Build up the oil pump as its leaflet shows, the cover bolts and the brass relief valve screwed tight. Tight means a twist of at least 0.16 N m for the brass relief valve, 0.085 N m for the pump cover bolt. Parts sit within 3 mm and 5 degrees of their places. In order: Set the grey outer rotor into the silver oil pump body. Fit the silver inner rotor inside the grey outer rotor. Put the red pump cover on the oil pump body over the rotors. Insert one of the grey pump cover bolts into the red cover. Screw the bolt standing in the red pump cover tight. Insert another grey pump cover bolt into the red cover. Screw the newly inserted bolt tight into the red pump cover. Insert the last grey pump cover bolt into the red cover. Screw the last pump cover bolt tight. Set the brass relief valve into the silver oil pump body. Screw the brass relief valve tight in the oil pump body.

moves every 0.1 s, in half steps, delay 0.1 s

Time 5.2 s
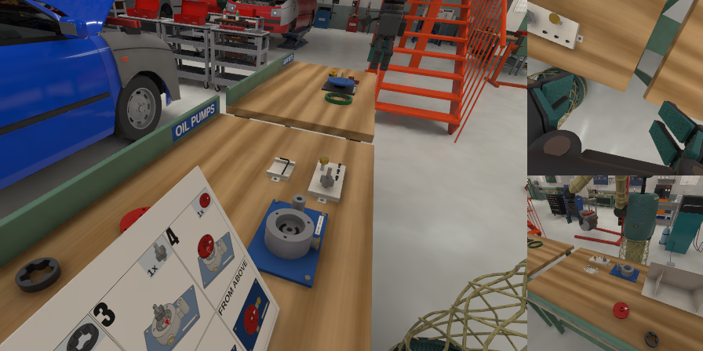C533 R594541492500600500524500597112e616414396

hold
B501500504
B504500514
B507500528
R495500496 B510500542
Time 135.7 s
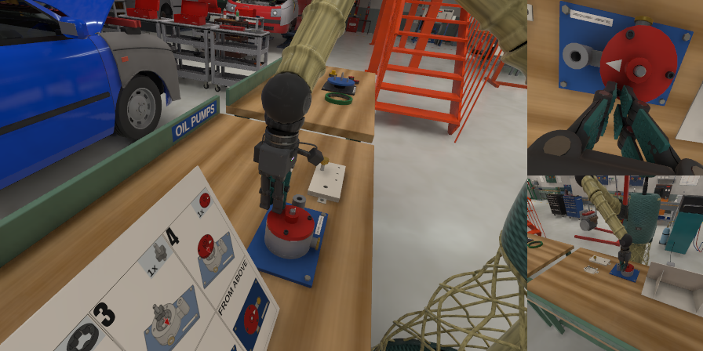C533 R512594375500600499441500419009e565455446

R510500507502612499500
R512500503502614499500e506446429
R512500501502616499500e508448425
R513500498502618499500e509450415
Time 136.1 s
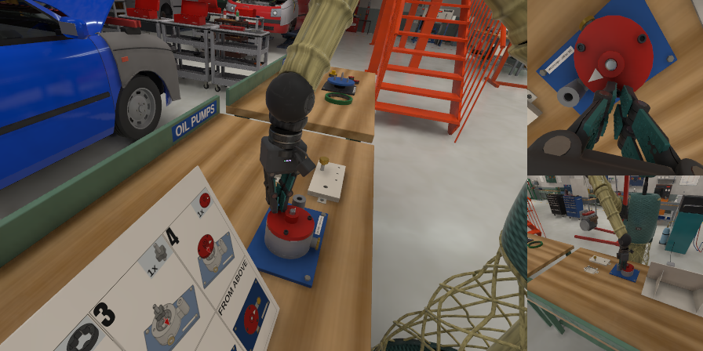C533 R514594376500600499400500492009e566443432

R514500496502618499500
R512500493501618498500
R511500491501616498500
R507500492502582499500
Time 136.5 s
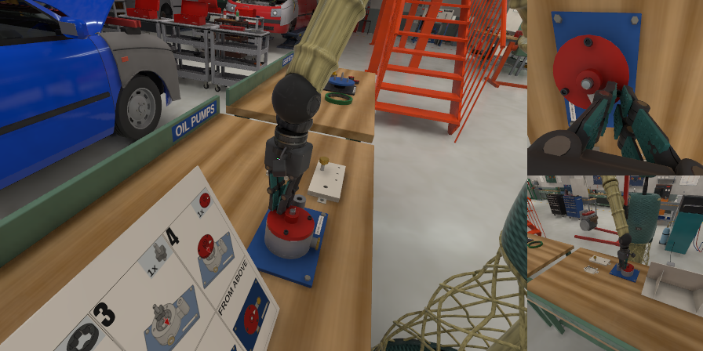C533 R517594375500600499432500573009e569434411

R504500495502534499500
R501500498500506500500
hold
R500500500500496500507
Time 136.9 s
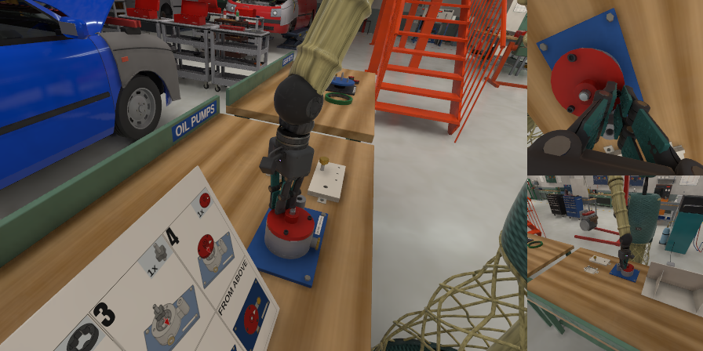C533 R517594375500600500444500583009e569433406

R498500501500464500500
R494498505500416500500
R491498508500388500500
R489500509500384500500e487546607
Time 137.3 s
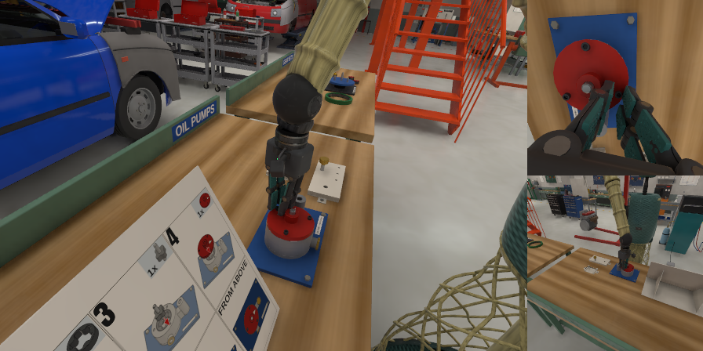C533 R516594376500600500410500544016e568437418

R487500502500382500500e488552605
R488500499500382500500
R488500497500384500500
R489500495500386500500
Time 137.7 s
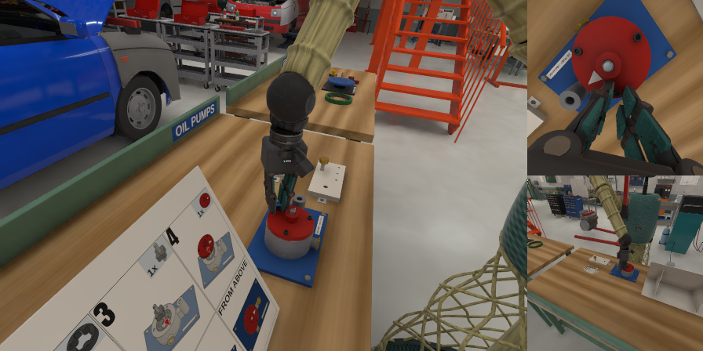C533 R513594376500600500409500457016e565448438

R492500491500388500500
R493500489498388499500e492552554
R495500488498390499500e492552550
R497500489499392502500e492546539
